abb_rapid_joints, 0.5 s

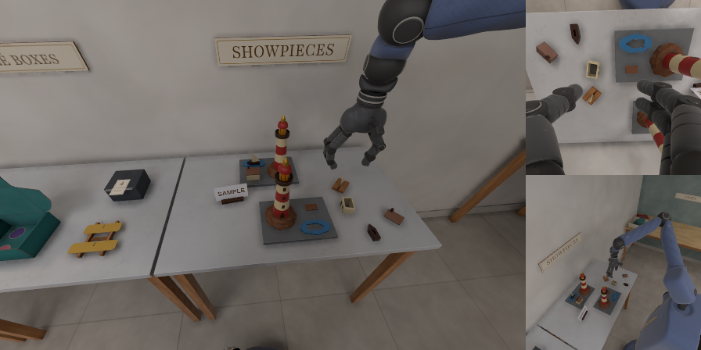R joints 134 42 -124 124 -71 25 74, 623 -232 260, -1 1 -100, -6 100 1, 80, tips 0 -57 177, 15 44 178, -15 46 178. Torso joints 630. Base. Camera 138 -2 651, 72 4 -69, 5 -100 0
MoveAbsJ [134.0,42.3,-123.8,124.2,-70.6,24.8,73.5], vmax, fine, tool0;
g_MoveTo 79.9;
Set_thumb [0.0,-57.4,177.1];
Set_index [15.2,44.2,178.2];
Set_middle [-15.2,45.6,178.3];
Set_torso [630.5];
Set_base [0.0,0.0,0.0];

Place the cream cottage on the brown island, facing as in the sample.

MoveAbsJ [127.0,46.4,-129.4,123.1,-67.7,14.6,72.4], vmax, fine, tool0;
g_MoveTo 64.1;
Set_thumb [0.0,-47.4,176.7];
Set_index [15.2,38.1,177.7];
Set_middle [-15.2,37.8,177.9];
Set_base [0.0,-0.1,0.0];
